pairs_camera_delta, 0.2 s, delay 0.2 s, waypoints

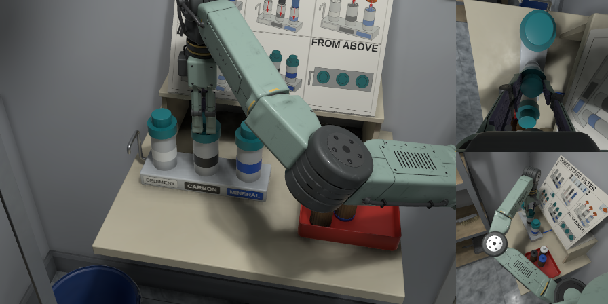R -44 -69 1038, -1 76 65, 8 -64 76, 38. Base. Camera 791, 1 -76 -65

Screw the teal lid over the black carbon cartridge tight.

position x=+0 y=-1 z=-1 rotation rx=-0.3 ry=+10.6 rz=+9.2 grip=+9 | base forward=+0 left=+0 turn_left=+0.0
